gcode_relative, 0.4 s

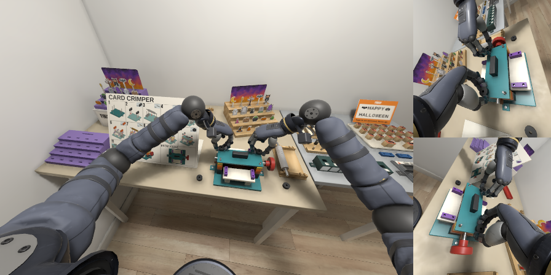R 544 -92 114, 0 -1 -100, 19 98 -1, 19, tips 19 30 125, 24 64 126, 6 64 126, -10 41 66, -21 39 60. L 527 58 113, -1 1 -100, -58 81 1, 17, tips 14 -31 124, 24 -63 125, 6 -62 124, -10 -41 57, -22 -41 52. Base. Camera 131 21 522, 72 18 -67, 25 -97 0

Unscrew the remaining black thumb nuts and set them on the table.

T1 G91 G1 X0.4 Y-0.3 Z0.1 A0.2 B0.1 C40.1 S29.9
T1 M100 (thumb) -3.0 -9.6 -0.9
T1 M100 (index) 0.2 7.2 -0.2
T1 M100 (middle) 0.2 6.4 -0.4
T2 G91 G1 X0.2 Y0.0 Z0.3 A-0.3 B-0.5 C40.3 S19.9
T2 M100 (thumb) -3.8 19.6 5.8
T2 M100 (index) 1.1 -9.6 2.7
T2 M100 (middle) 0.2 -7.1 2.0
T2 M100 (ring) 0.1 0.3 1.5
T2 M100 (little) -0.4 0.0 0.9
